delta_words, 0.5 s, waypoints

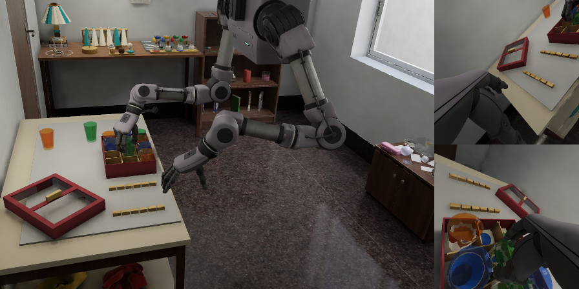R -314 773 1468, 0 100 0, -46 0 -89, 48, tips 15 14 124, 23 77 125, 5 78 125, -12 43 56, -28 40 51. L -55 669 1041, 0 100 0, 100 0 3, 96, tips 15 12 123, 26 -105 124, 5 -106 125, -16 -106 122, -40 -102 103. Base. Camera 862, 3 45 89, 100 -6 0

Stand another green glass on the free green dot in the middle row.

R down 2 tipaway 0 open 2t500499500i500501500m500501500r500500500l500500500 L right 0 B500500500
